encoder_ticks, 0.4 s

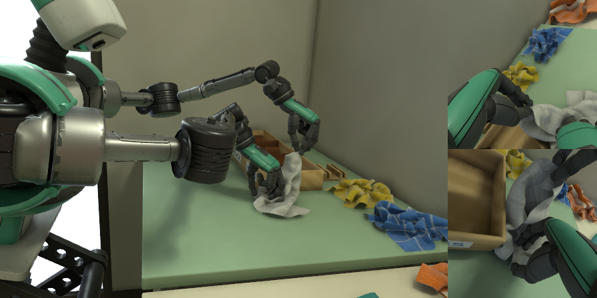R joints 96 -14 -86 62 44 -98 99, 568 154 21, -3 1 -100, 89 -46 -3, 30, tips 15 24 125, 24 70 125, 6 70 126, -10 40 66, -21 39 59. L joints 94 41 -62 87 68 -74 18, 664 152 138, 0 0 -100, -92 40 0, 0, tips 14 -38 125, 25 -47 125, 5 -49 125, -10 -43 56, -22 -41 51. Torso joints 139. Base. Camera 261 -689 377, 22 94 -26, 98 -21 4
3139,1892,1068,2748,2549,935,3178,30,15,24,125,24,70,125,6,70,126,-10,40,66,-21,39,59,3119,2515,1337,3033,2824,1209,2251,0,14,-38,125,25,-47,125,5,-49,125,-10,-43,56,-22,-41,51,139,0,0,2048

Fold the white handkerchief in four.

3146,1891,1052,2744,2564,947,3184,30,15,24,125,24,69,125,6,69,126,-10,40,66,-21,39,59,3120,2514,1338,3031,2825,1209,2251,0,17,-57,118,21,-38,121,5,-42,121,-10,-43,56,-21,-41,52,139,0,0,2048
